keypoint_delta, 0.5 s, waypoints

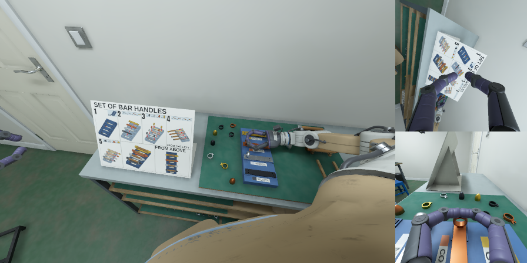R 222 531 418, -97 20 14, 14 0 99, 0, tips 0 -8 127, 0 3 127. L -439 283 205, 22 67 71, -34 -64 69, 14, tips 0 16 146, 0 -15 147. Base. Head -26 49. Camera 1412, 0 75 66, 100 0 0

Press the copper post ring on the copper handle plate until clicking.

R502487500497502478503502522t500489503i500515503 L502500502502503497498497503t500499500i500500500 B500500500
